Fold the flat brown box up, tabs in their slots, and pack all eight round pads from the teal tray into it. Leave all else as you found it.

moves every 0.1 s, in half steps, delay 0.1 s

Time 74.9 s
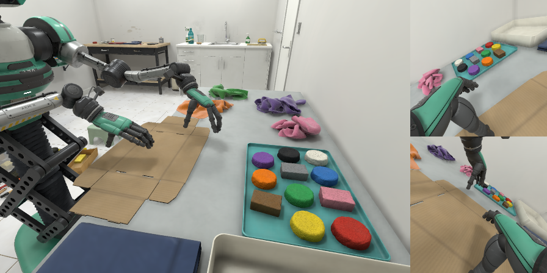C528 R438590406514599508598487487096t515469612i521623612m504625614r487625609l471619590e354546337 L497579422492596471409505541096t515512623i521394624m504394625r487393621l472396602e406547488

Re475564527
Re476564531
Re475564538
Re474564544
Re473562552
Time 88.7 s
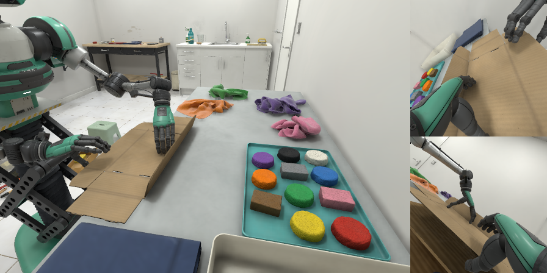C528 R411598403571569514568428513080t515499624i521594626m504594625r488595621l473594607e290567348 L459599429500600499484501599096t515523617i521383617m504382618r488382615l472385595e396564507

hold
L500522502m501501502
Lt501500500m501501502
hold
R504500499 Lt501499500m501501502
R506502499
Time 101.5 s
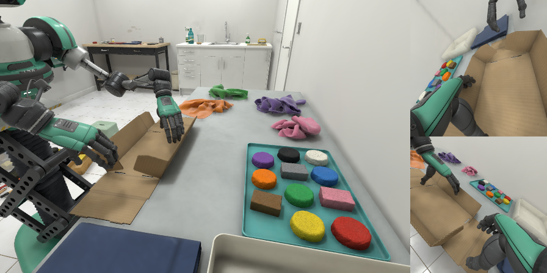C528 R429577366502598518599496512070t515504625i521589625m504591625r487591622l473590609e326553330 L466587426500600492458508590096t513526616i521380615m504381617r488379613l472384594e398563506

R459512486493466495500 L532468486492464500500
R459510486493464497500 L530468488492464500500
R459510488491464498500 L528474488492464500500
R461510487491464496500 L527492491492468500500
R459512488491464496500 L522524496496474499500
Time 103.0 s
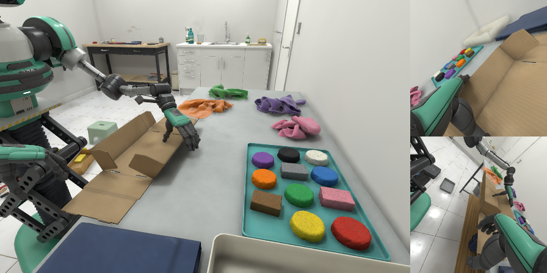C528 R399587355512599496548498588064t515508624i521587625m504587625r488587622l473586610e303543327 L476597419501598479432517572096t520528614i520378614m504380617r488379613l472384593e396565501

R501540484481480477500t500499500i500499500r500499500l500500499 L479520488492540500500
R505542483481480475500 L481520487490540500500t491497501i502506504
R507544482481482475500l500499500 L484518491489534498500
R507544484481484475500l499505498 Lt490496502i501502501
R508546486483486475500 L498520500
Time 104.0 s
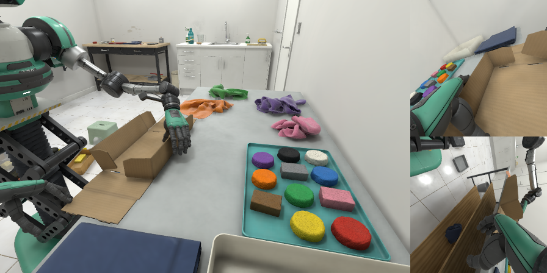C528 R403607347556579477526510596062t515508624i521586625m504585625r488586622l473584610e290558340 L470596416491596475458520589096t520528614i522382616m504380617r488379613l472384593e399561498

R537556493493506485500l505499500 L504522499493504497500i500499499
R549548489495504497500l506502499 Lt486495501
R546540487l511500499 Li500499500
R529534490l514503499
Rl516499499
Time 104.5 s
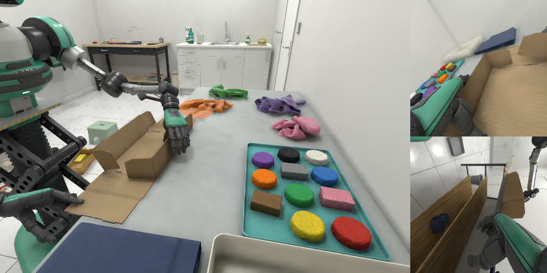C528 R412613345574562473530505595062t515508624i521586625m504585625r488586622l459588609e291567347 L470596416492596474459520589096t514526614i521380615m504380617r488379613l472384593e399561498

Rl517500499 Lt490495502
Rl519501498 Li500502501
R504524501495502515500r499499500l520501498
R498512509495504515500l521501498 Lt491494502
R492496514495506515500l523500499
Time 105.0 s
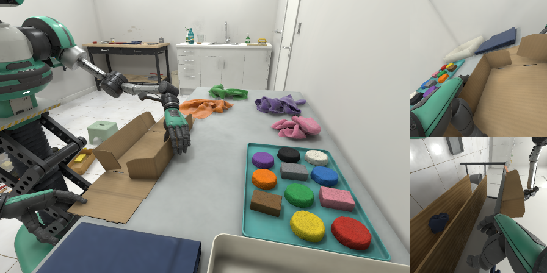C528 R413613345574562473531504595062t515508624i521586625m504585625r489587621l459592606e292567347 L470596416492596474458520589096t514527614i520380615m504380617r488379613l472384593e399561498

R492478514r497500500l524499499
R496460513r497501500l523497499 Li501501501
R502444512498498509500r494502500l522498498 Lt492493503
R507438515500498510500r493503500l520497498
R510432522502498512500r492505500l520493499 Lt493493503i502502501
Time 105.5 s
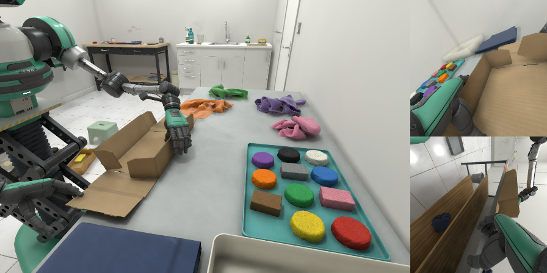C528 R411605348570565470533508594062t515508624i521586625m505585625r492582621l472593607e290563344 L471596416492596475458520589096t513527614i520379615m504380617r488379613l472384593e399561498

R518426531507496513500l520494498
R528424539512494518500r492508500l520495498 Lt494493503i503503501
R535430544514496522500t500495500i500505500m500505500r493513500l519498498
R542440547519496523500r492515500l519497498 Lt497493503i502502501
R545448542523502522500r491517500l518495499 Lt498494503
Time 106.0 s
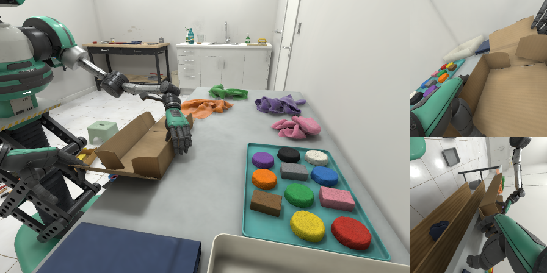C528 R414589355564573477528506596062t515508624i521586625m504585625r489578621l472594607e299557335 L471596416491596474458520589096t510527614i521381615m504380617r488379613l472384593e399561498

R543454532526508519500r491519499l517493500 Lt498494504
R538456527530516517500r491521499l518491500 Lt496494503i505502502
R530460527533518514500r491522498l516493500 Li506503502
R522464528532520510500r492523497l510495501 Lt489493503
R514472530532522508500r492524496l501497501 Lt486493503i507504503
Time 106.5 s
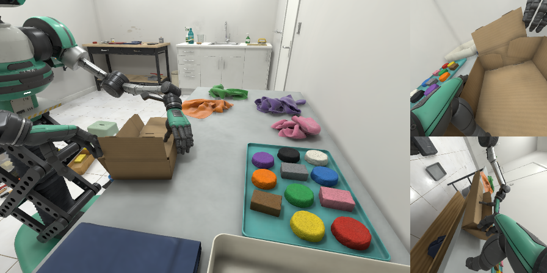C528 R423578365549587493534489593072t515504625i521590625m504590625r487583622l477595607e314556332 L472596416490596473456520587096t522527614i518379614m504380617r488379613l472384593e399561498

R508476531532524506500r492526496l499497501 Lt484493503
R504482530533526504500r493528496l498496502 Lt483493503
R502484532531528502500r493530495l497496502 Lt481492503i508505504
R501488535529528501500r494532495l496495502 Lt480492503i509505504
R501492538525530501500r495533495l494494503 Lt479491503
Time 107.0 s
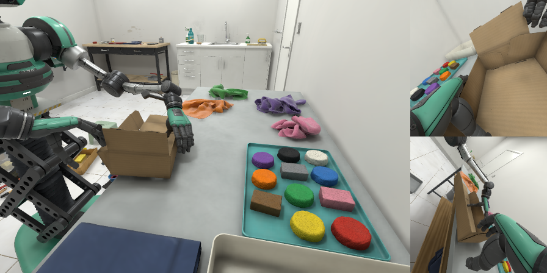C528 R423574373544589506552469579072t515503625i521590625m504590625r487580621l477595606e313560335 L472595416489596473454519587096t522528614i518379615m504380617r488379613l472384593e400560497

R502496540522532500500r495535495l493494503 Lt478490503i510505503
R496502542518532500500r503504499l496500500
R493502538516534501500r507484504l499503499 Li503501500
R493504538516534501500r506481504 Lt487491503
R495504538516532499500r502487502l501504499 Li502500499
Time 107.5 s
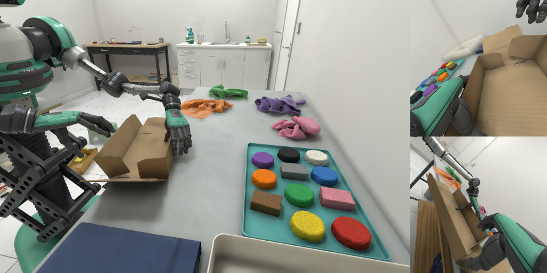C528 R422573383547588509571456555072t515503624i521590625m504590625r486604619l470589609e307567342 L471596416490596475457519588096t513527614i525383617m504380617r488379613l472384593e399561498

R497508539516528497500 Li501499499
R502516540515520495500 Lt487492502
R507524537511510496500 Lt488492502i500498499
R516526530509504496500r499499500l501500500 Li499499499
R526524517506500499500 Li499499500
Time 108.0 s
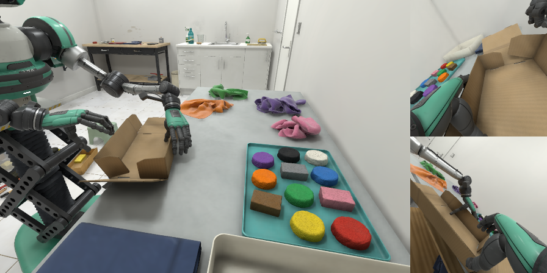C528 R421576393551585510579448532072t515503624i521590625m504590625r488592621l471592608e303579357 L471596416491596475457519588096t514527614i525382616m504380617r488379613l472384593e399561498

R536518505503498504500 Li498499500
R538514499500496508500 Lt489493503
R534514495495494515500
R524516497490492520500 Lt490493503
R518516500487490527500 Li500501501
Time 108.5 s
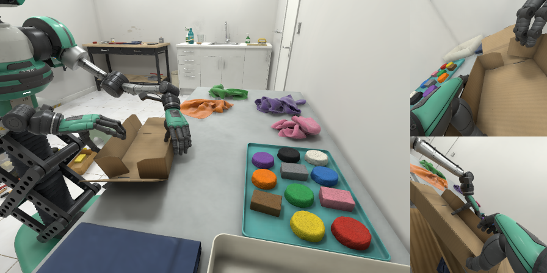C528 R428581396547587513581452533072t515503624i521590625m504590625r487591621l472592608e312580358 L471596416491596475458519589096t514527614i521379615m504380617r488379613l472384593e399561498

R511514502488492525500 Lt491492503
hold
R504504499499498504500 Li501501500
hold
Lt491492503i501501500
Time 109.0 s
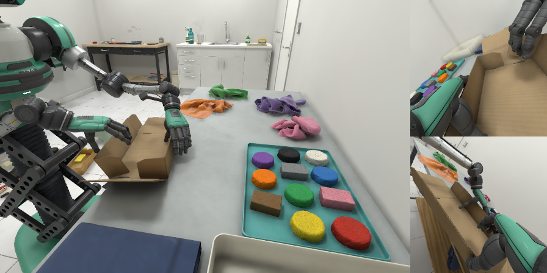C528 R430584396533594508585467540072t515503624i521590625m504590625r487591621l472592608e321578354 L471596416491596475458519589096t514528614i521380616m504380617r488379613l472384593e399561498

R503502495498494500500 Li501501500
R506500487494480503500
R508500478493468503500
R509500474493464503500 Li501500500
R509500474492464502500
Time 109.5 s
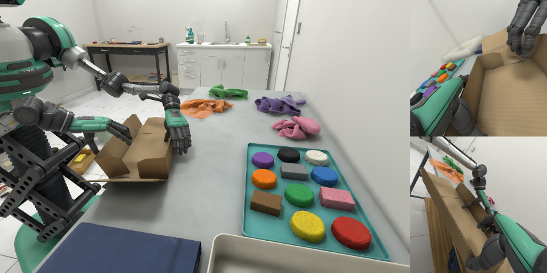C528 R430584394531595509581469549072t516503624i521590625m504590625r487591621l472592608e324575349 L471596416491596475458519589096t514527614i521381615m504380617r488379613l472384593e399561498

R509498474490462502500 Lt492492503i501499500
R509500474491462504500t498501500
R512500475491464504500
R516500479491464504500
R523500483490464502500t497501500 Lt493492504
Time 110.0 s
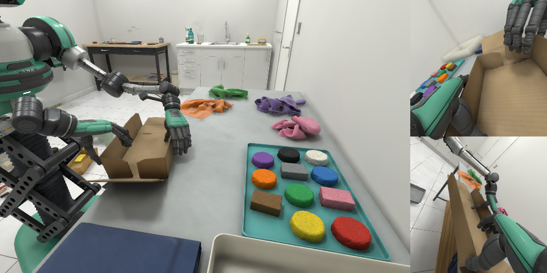C528 R431583387525596511558476578072t516503625i521590625m504590625r487591621l472592608e331567342 L471596416491596475459519589096t515527614i521380615m504380617r488379613l472384593e399561498

R533500490490464500500
R538500497488464500500t500500499
R540498498486466501500t501500500r500497500l500497501 Lt493492504i501501501
R540500498488468500500t501507500i500496500m500498500
R538502499490472500500t501516500i500491500m500495499
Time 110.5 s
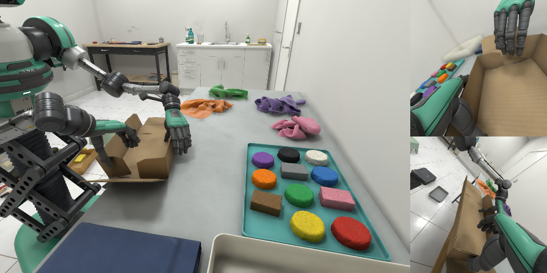C528 R439583384521597508530485594072t514503624i521590625m504590625r487590621l472592608e346563344 L471596416491596475459519589096t515528614i521380615m504380617r488379613l472384593e399561498

R537502501492476500500t501524499i500487500m500492500
R537502501494478501500t500496500i500501500m500499500
R535504501494478501500
R535506501493482503500t500488500i500505500m500502500r500498500l500499500
R533508502487486505500t500496500i500501500r500499500
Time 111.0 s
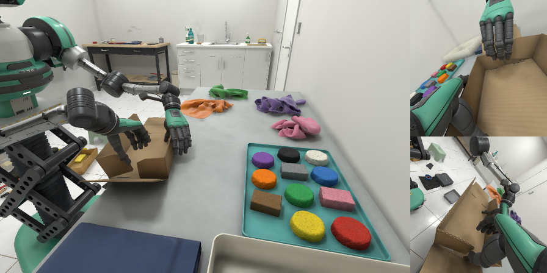C528 R448583384519598507508492599059t515512625i521585626m504586625r487588621l473590609e361557350 L471596416491596475459520589096t515528614i521380616m504380617r488379613l472384593e399561498

R531514500480492504500t500504500i500496500m500495500r500495500l500495500
R526522497473498505500t500505500i500496500r500495500l500495500
R521528494466504505500i500496500m500495500r500495500l500495500
R519530492468506502500t500504500i500495500m500495500r500495500l500495500
R518530488476504501500t500504500i500495500m500495500r500495500l500495500 Lt493491503
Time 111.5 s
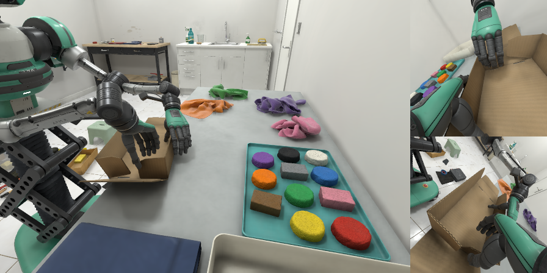C528 R454587383515599491501508600056t515512624i521583626m504582625r487583621l473584609e370550356 L471596416491596475459519589096t515528614i521380616m504380617r488379613l472384593e399561498

R514528487t500504500i500495500m500495500r500495500l500495500
R510524488t500504500i500495500m500495500r500495500l500495500
R508518490502500500500t500504500i500495500m500495500r500495500l500495500
R507514493504500499500t500504500i500494500m500495500r500495500l500495500 Li501501500
R506508497504500499500t500504500i500494500m500495500r500495500l500495500
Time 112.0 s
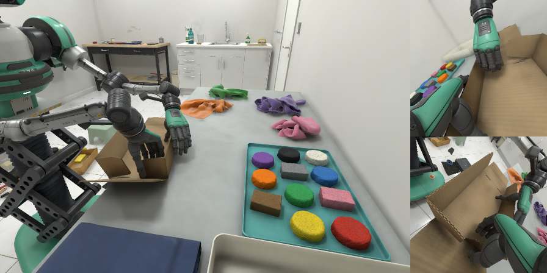C528 R457594380514596478503522598041t515518624i521574626m504574625r487575621l473575609e372550358 L471596416491596475459519589096t515527614i521380616m504380617r488379613l472384593e399561498

R502506500504500501500t500504500i500494500m500495500r500495500l500495500
R502504500t500505500i500494500m500495500r500496500l500495500 Li501500500
R502504500504498501500t500505500i500494500m500495500r500496500l500495500
R504504499t500505500i500494500m500495500r500496500l500495500
R504504499502500500500t500505500i500494500m500495500r500496500l500495500
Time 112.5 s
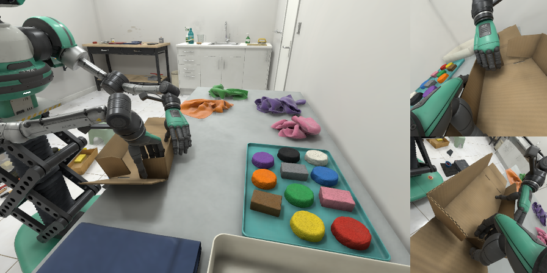C528 R457595379514597481503519598026t515524625i521565626m504566625r487567621l473568609e372550358 L471596416491596475459519589096t515527614i521381615m504380617r488379613l472384593e399561498

Rt500505500i500494500m500495500r500496500l499495500
Rt500505500i500494500m500495500r500496500l499495500 Lt494492504
Rt499505500i500494500m500495500r500496500l500495500
Rt499505500i500493500m500495500r500495500l500495500
Rt500505500m499495500r500495500l500495500
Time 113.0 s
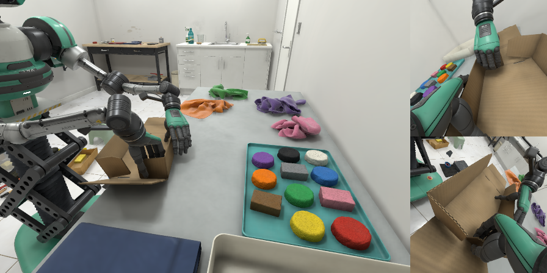C528 R457595379514597482503518598010t515532625i521556626m504558625r487561621l472560609e372550358 L471596416491596475459519589096t515527614i521380615m504380617r488379613l472384593e399561498

Rt500506500m499495500r500495500l500495500
R502502500t500504500m500495500r500495500
Rt501511496i500492497m500498499r500491500l500494500 Li500500501
Rt503522490i499485494m501497497r500492500 Lt493491504
Rt504532484i498481491m501494495
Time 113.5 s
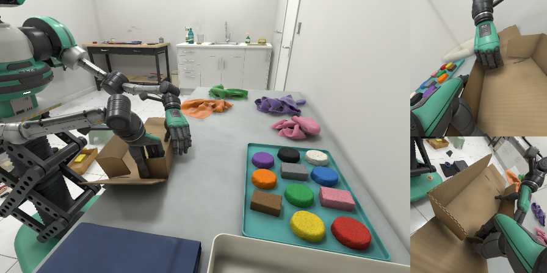C528 R457595379515597482503518598001t515536625i521552626m504552626r487554622l472553609e372550358 L471596416491596475459519589096t515527614i522380615m504380617r488379613l472384593e399561498

Rt504531485r501495498
Rt504531485i497481491m500494497r502494497 Li500501500
Rm500495498
R502502500
R502502500502500502500
hold
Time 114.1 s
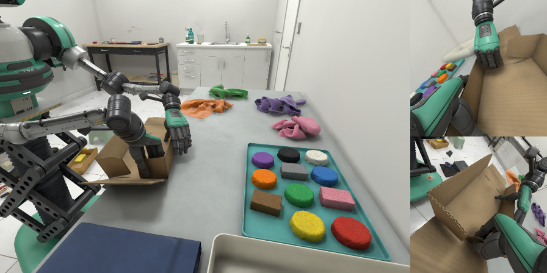C528 R457596379514597482502517598000t515538624i521550626m504550624r488549622l472549609e372550358 L471596416491596475459519589096t515527614i521380615m504380617r488379613l472384593e399561498

R502502500502500500500
R502504500502500500500
R502504498504500499500
R502502498504500499500
R502502498504500499500 Li501501500
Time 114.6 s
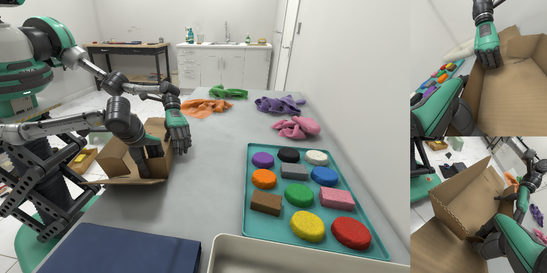C528 R457596379515598486502514599000t515538624i521550626m504550624r488549622l472549609e372550358 L471596416491596475459520589096t515527614i521380615m504380617r488379613l472384593e399561498

R502502498504500499500
R502502498506500499500
R502502498506500499500 Li501500501
R502502498506498499500
R502502498
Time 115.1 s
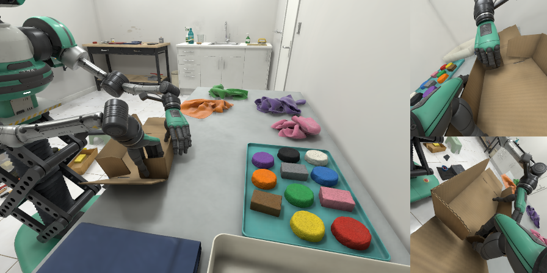C528 R457595379516598490502510600000t515538624i521550626m504551624r488550622l472549609e371551357 L471596416491596475459519589096t515527614i521380615m504380617r488379613l472384593e399561498

R502502498504500499500i498480490m500496498r501493496
R501502496506500499500
R501502496506500499500 Li501501500
R501502496504500499500i498480491l501498499
R501502496504500499500
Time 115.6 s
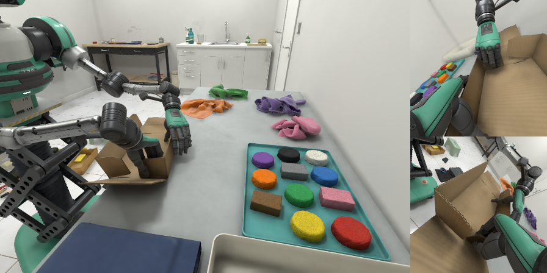C528 R457595379517598495500505600000t515538624i521550625m504551624r487550622l472549609e371551357 L471596416491596475459520589096t515527614i521380616m504380617r488379613l472384593e399561498

R503502495506500499500
R503502495506500499500
R503502495506500499500
hold
R501502496504500497500
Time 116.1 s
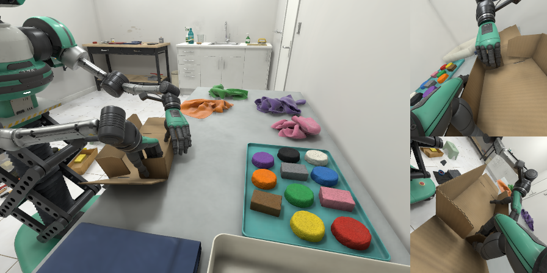C528 R457595379518598499499501600000t515538624i521550625m504551624r487550622l472549609e371551357 L471596416491596475459519589096t515527614i522381615m504380617r488379613l472384593e399561498

R501502494506500497500 Li500500501
R503502493506500499500t505530486m500497499l502498499 Li499500500
R503502493506500499500
R503502493506500497500 Li500501500
R503502493506502497500
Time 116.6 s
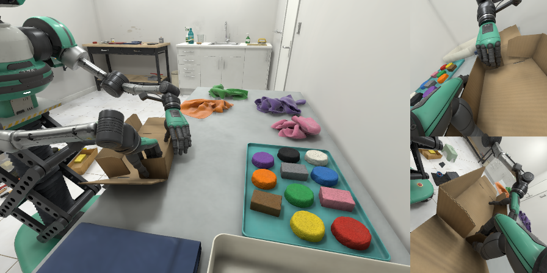C528 R457595379519598504498496600000t515538624i521550625m504551625r487550622l472550609e370552357 L471596416491596475459520589096t515527614i520380615m504380617r488379613l472384593e399561498

R503500493506502499500
R503500493506500499500
R503500493506500497500 Li501500500
hold
Rr502491495
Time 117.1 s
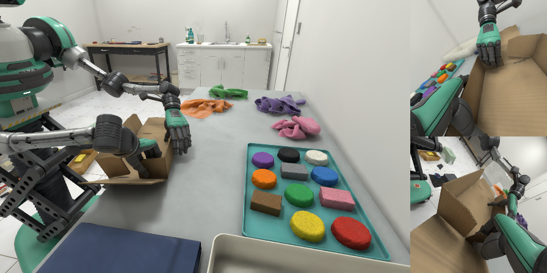C528 R457595379521597508497492600000t515538624i521549625m504551625r487550622l472551610e370552357 L471596416491596475459519589096t515527614i521380615m504380617r488379613l472384593e399561498

R503500495502502500500
hold
hold
R493502497500508498500 L496522499491508498500
R484502499500512498500 L494522499491514498500
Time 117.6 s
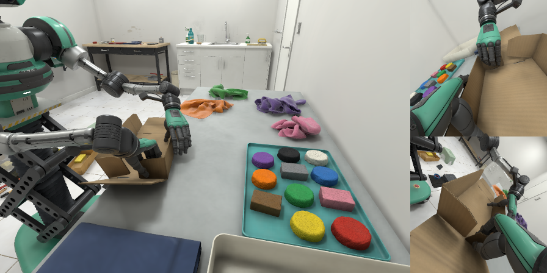C528 R457595379520597509497491600000t515538624i521549625m504551625r487550622l472551610e370552357 L471596416491596475459519589096t515527614i521380615m504380617r488379613l472384593e399561498

R478502500502514500500 L491522498493516497500
R480502502502514500500 L492520500493516495500
R480502504502514500500 L492520500491516496500i500500501
R478502504502514500500 L492520502491516498500
R478502504502514500500 L492520502492516500500t489490505
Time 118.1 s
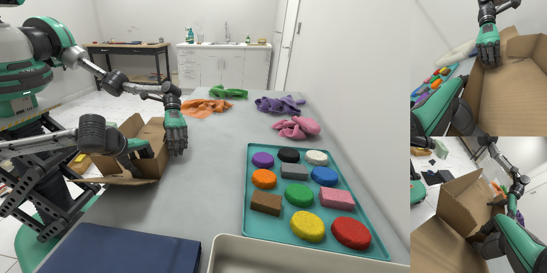C528 R452595379522597506507492599000t515538624i521549625m504551625r487550622l472551610e362558352 L469596415489596476469520593096t518527614i521380615m504380617r488379613l472384593e400559496

R481502506502514500500t504523491i498486494m500498499r502493496l502497499 L494520499491516498500t488490504
R489500504t501508498i499495499m500499500r501498499l501499500 L496520501
R496498503502506498500t500499500i499501500m500501500r500501500l500501500 Lt487490504
R500496500m500502500l499502500 Lt486490504
R502492500t500502499m500500499r500499500l500499500 Li500501500
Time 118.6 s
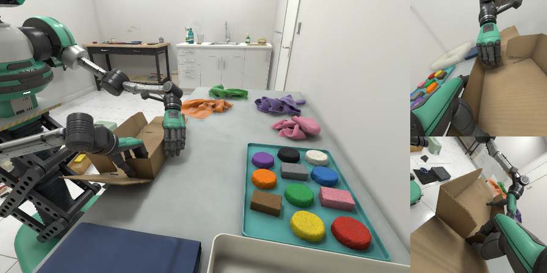C528 R447595380523597505516491598001t515535625i521549625m504551625r487551622l472552610e355561349 L467596414487596477475520595096t518527614i521380616m504380617r488379613l472384593e401558495

R502480500t500502499m500501500r500500499l500500499 Lt486490504
R502464500t501499499i501505501m500503500r500503500l500503500 Lt485490504i501500499
R498446500t501493499i501517500m500510500r499517501l500516500 Li501500499
R491436498498502500500t501498500i500510499m500504501r500508500l500508500
R472438493496504499500t500495500i500513498m500507500r501508499l501506499 Lt484490504
